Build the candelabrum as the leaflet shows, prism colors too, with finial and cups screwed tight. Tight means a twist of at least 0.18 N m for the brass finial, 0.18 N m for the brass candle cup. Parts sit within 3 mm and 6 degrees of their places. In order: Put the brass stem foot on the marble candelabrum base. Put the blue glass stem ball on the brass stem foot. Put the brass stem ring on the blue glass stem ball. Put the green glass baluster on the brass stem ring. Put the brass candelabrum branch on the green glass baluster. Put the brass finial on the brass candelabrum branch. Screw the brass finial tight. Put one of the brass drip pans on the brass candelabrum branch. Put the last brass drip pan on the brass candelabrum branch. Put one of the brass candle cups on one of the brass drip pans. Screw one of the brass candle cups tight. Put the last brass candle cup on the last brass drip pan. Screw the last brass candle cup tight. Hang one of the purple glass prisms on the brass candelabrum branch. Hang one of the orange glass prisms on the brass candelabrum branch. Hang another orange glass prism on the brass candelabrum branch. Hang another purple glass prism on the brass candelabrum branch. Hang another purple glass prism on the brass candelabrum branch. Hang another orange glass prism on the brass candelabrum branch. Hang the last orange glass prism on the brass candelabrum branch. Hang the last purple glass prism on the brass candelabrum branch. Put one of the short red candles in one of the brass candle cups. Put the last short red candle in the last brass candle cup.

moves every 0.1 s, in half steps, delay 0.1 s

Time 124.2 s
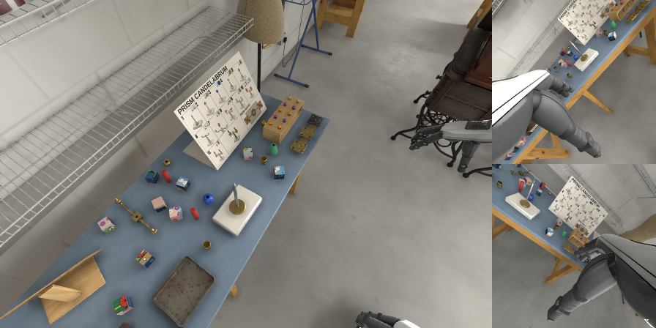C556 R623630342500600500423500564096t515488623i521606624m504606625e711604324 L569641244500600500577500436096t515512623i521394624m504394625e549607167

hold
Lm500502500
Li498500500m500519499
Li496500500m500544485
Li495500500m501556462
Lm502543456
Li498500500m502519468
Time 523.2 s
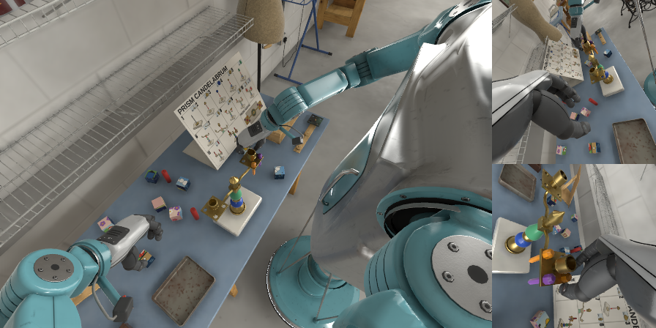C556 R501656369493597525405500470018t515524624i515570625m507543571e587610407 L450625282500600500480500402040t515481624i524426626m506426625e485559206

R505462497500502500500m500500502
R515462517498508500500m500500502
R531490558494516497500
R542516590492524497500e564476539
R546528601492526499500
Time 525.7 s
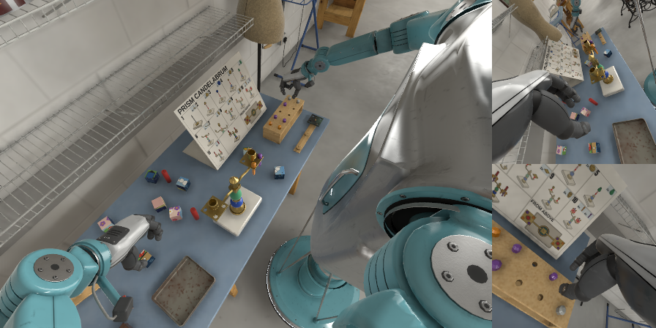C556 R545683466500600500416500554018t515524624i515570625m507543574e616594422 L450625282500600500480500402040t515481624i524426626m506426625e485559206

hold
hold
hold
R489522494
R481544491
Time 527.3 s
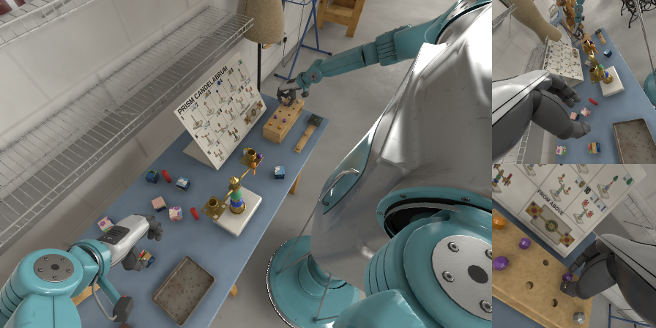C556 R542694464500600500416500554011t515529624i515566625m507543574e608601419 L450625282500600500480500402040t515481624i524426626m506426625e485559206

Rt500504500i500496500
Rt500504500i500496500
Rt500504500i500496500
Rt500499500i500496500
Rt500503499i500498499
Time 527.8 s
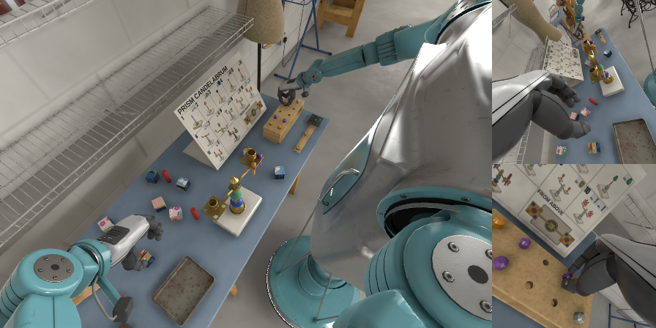C556 R542694464500600501416500554004t515533625i515561626m507543574e608601419 L450625282500600500480500402040t515481624i524426626m506426625e485559206

Rt501508498i501494498m500500498
Rt501513496i501491497m500500497
Ri502490497
Rt501512496i502489496m500500497
R500486500m500500497
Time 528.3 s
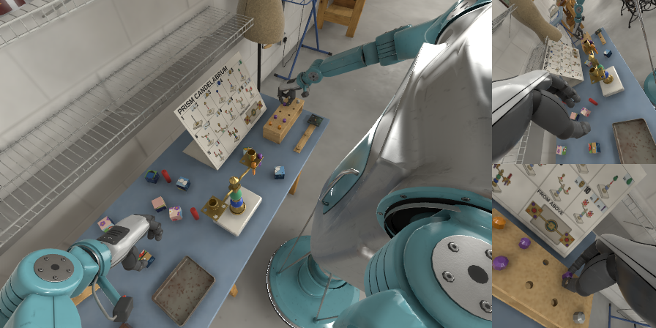C556 R542694464500600501416500554002t515535624i516560625m507543571e608601419 L450625282500600500480500402040t515481624i524426626m506426625e485559206

R500460500m500500497
R500436500m500500497
R500422500
R497424493498496500500m500500497
R491434480498490500500
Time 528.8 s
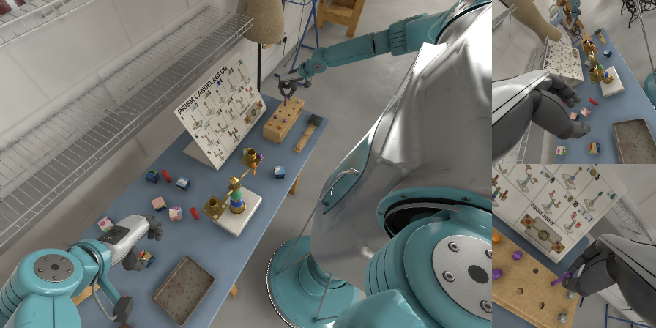C556 R542680464500600501416499554002t515535624i516560625m507543567e615595422 L450625282500600500480500402040t515481624i524426626m506426625e485559206

R481446458498482500500m500500497
R471456434500476500500
R468462426500470500500
R469466430498468500500m500501498e500480510
R473468443498468500500e496478511
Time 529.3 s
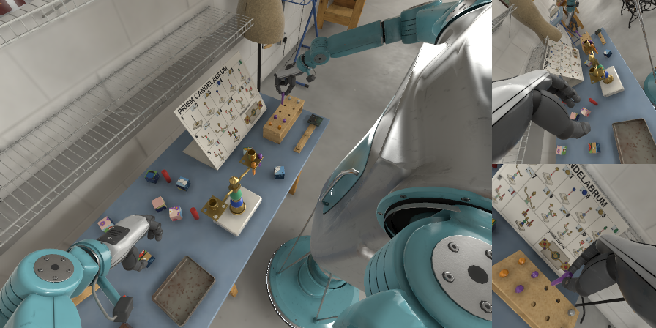C556 R536667450500600501407500536002t515535624i516560625m507543564e621588425 L450625282500600500480500402040t515481624i524426626m506426625e485559206

R478470452500466500500
R479472454500462500500
R478470452498462500500
R476468449498462500500
R476466447500462500500
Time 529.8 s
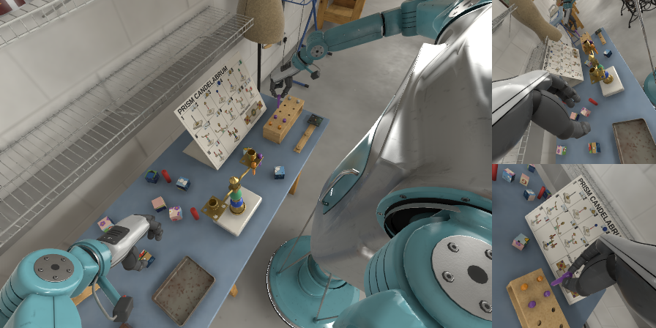C556 R530659437500600500400500505002t515535624i516560625m507544563e620583427 L450625282500600500480500402040t515481624i524426626m506426625e485559206

R475464443500460500500
R474460441498462500500
R472460440498462500500
R472460438500462500500
R472460438500462500500
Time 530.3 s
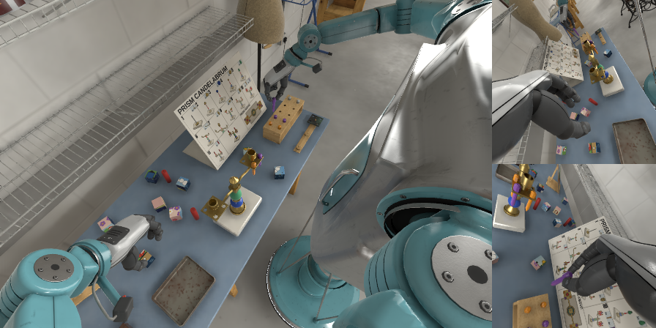C556 R524649422500600501405500470002t515535624i516560625m507544563e615583428 L450625282500600500480500402040t515481624i524426626m506426625e485559206

R472458438498462500500
R472460438498462500500
R474462441500462500500
R473466445500462500500
R474468447500462500500
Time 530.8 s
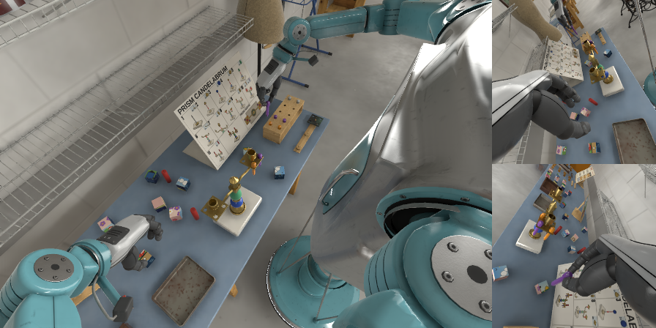C556 R517639406500600501421500439002t515535624i516560625m507544563e606584428 L450625282500600500480500402040t515481624i524426626m506426625e485559206

R476470447498462498500
R476472449500462498500
R475472445500462500500
R474472439498464500500e437496489
R467474430498464500500t502511497i501489497m500501500
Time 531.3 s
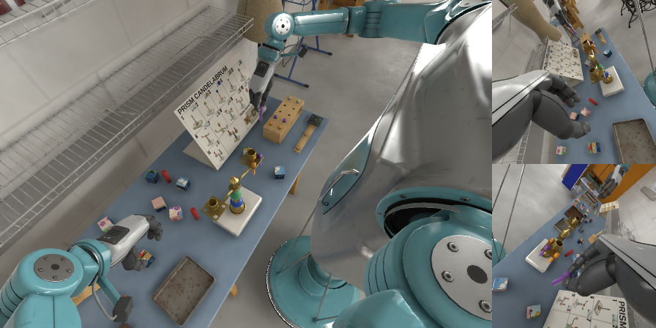C556 R510631391500600500447500415002t515535624i516560625m507544563e592585426 L450625282500600500480500402040t515481624i524426626m506426625e485559206

R463474419500464500500
R462480414500462500500
R463488419500462500500
R468498428500462500500
R472506438500464500500
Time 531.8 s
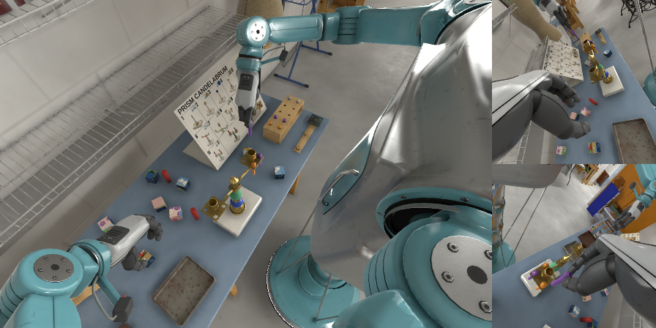C556 R501626371500600500478500402003t515535624i516560625m507545562e571585419 L450625282500600500480500402040t515481624i524426626m506426625e485559206

R478518452500472500500
R485530467500484502500
R493528483
R499516496
R500504500
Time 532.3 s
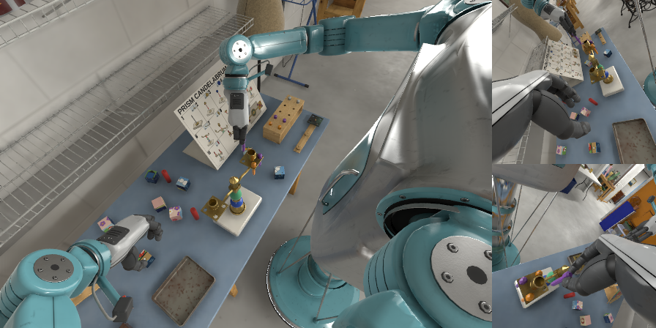C556 R497632361500600500495500400003t515535624i516560625m507545562e560588410 L450625282500600500480500402040t515481624i524426626m506426625e485559206

hold
hold
R498520500498500500500
R498540502496500499500
R500550502
R500548502498500500500
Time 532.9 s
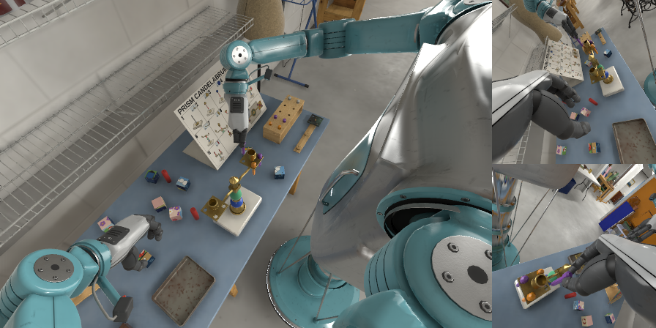C556 R497636361500600499495499400003t515535624i516560625m507545562e561590409 L450625282500600500480500402040t515481624i524426626m506426625e485559206

R500544500e503512494
R500542500
R500546500
R500550500
R500548500
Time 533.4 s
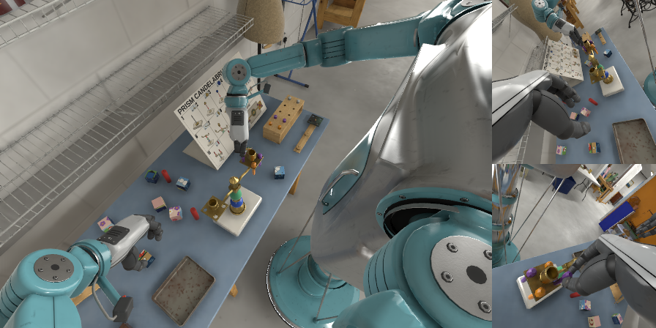C556 R497648361500600498495498400003t515535624i516560625m507545562e561594407 L450625282500600500480500402040t515481624i524426626m506426625e485559206

R500540500
R500524500
hold
hold
hold
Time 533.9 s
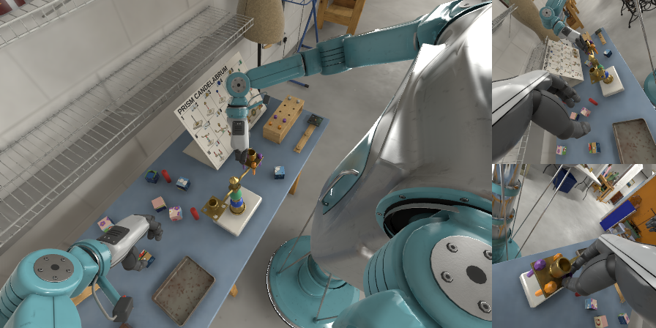C556 R497656361500600498495498400003t515535624i516560625m507545562e561597404 L450625282500600500480500402040t515481624i524426626m506426625e485559206

Rt501505498i501494498
Rt500501500i500499500
Rt500499500i500501500
Rt500499500i500502500
Rt500498500i500502500
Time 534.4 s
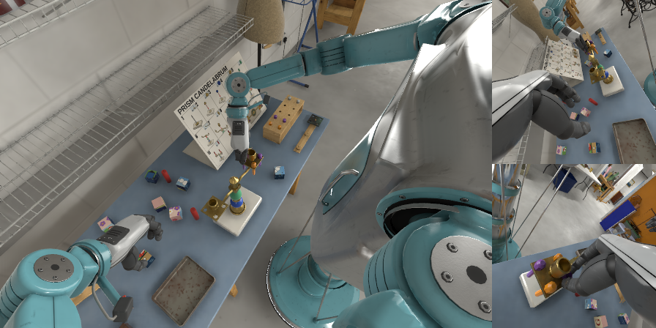C556 R497656361500600498495498400005t515534625i515561626m507545562e561597404 L450625282500600500480500402040t515481624i524426626m506426625e485559206

Rt501497500i500503500
Rt500491500i499507500m500498503
Ri500506500m500499504
Rm499499508
Rt500498500m499499507
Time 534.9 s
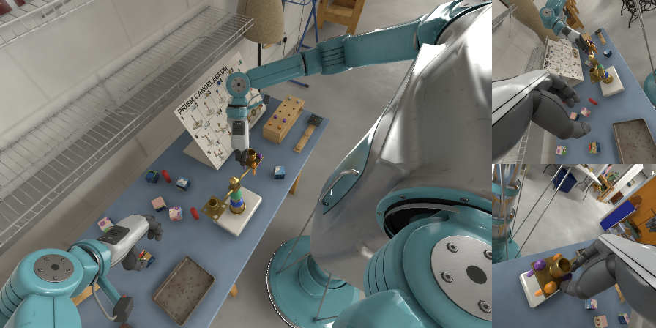C556 R497656361500600498495498400015t515526624i515568626m507544565e561597404 L450625282500600500480500402040t515481624i524426626m506426625e485559206

Rm500500503
Rm500500502
Rm500500502
R500498500m500500502
R500484502m500500502
R499460506m500500502
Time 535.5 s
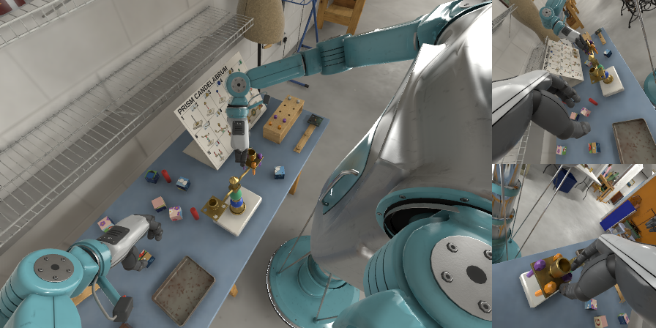C556 R497656361500600498495498400017t515524624i515570626m506543572e561597404 L450625282500600500480500402040t515481624i524426626m506426625e485559206

R495454530500506502500
R489470567501518504500
R486488595501528506500
R488500607501530508500
R496510609503530509500e539490533
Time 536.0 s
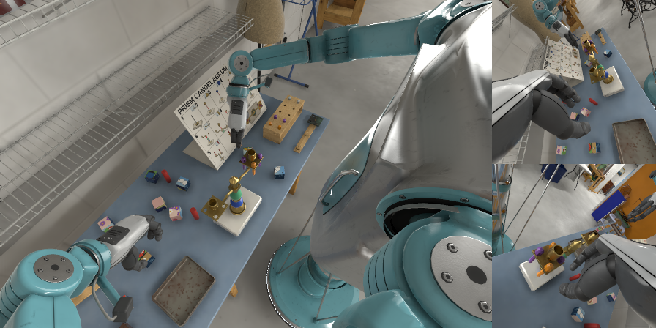C556 R494648376496600498481498402017t515524624i515570626m506543574e565594410 L450625282500600500480500402040t515481624i524426626m506426625e485559206

R508520607505532507500
R521528601505532507500
R534538597505534507500
R543542593505534507500
R550546588505532507500
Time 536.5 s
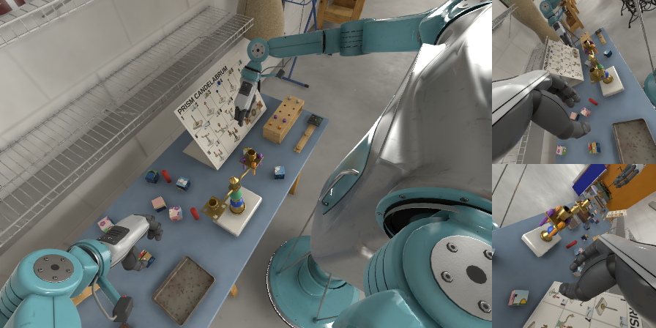C556 R498655403490599504453499411017t515524624i515570626m506543574e578594418 L450625282500600500480500402040t515481624i524426626m506426625e485559206

R557546583507532507500
R562546577507534507500e577502515
R569544573507534507500e577498513
R578544566505532505500
R586542557505530505500
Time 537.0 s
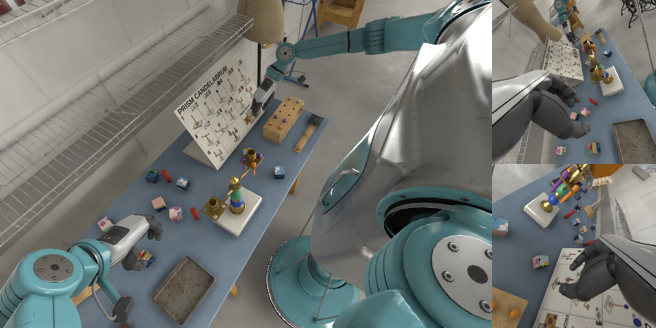C556 R514667425487598513429499429017t515524624i515570626m506543574e598595422 L450625282500600500480500402040t515481624i524426626m506426625e485559206

R591538550507530505500
R592536542508530503500
R591538538508530503500
R572540528506524503500
R546542518504514501500
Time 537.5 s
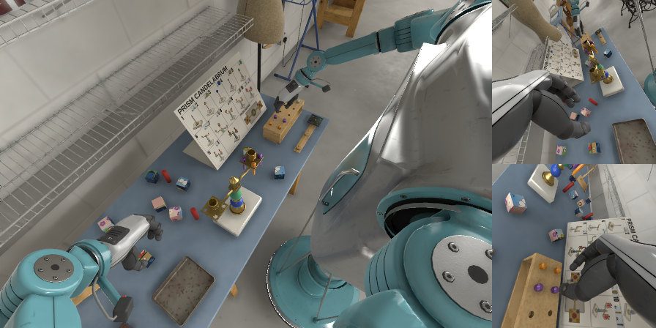C556 R537677437488597522413500451017t515524624i515570626m506543574e619593423 L450625282500600500480500402040t515481624i524426626m506426625e485559206

R521536508
hold
hold
hold
hold
R497524495
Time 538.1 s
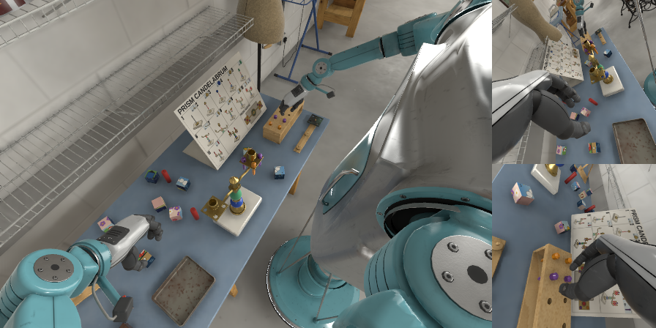C556 R542683439489597523411501454017t515524624i515570626m506543574e622595421 L450625282500600500480500402040t515481624i524426626m506426625e485559206

R493546493
R491554494
R493546503
R495528503
R500512502500500500500
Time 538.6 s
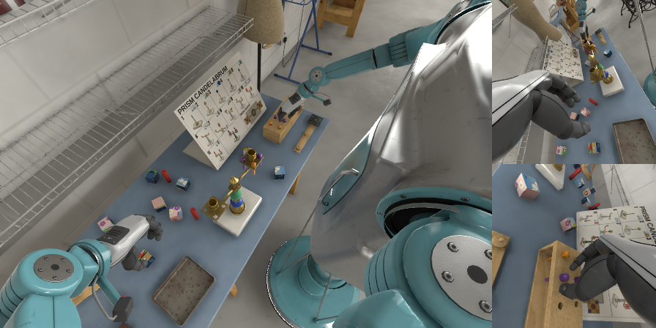C556 R540692438489597523411500454017t515524624i515570626m506543574e617602417 L450625282500600500480500402040t515481624i524426626m506426625e485559206

hold
hold
hold
Rt500505500i500494500
hold
Rt500505500i500494500
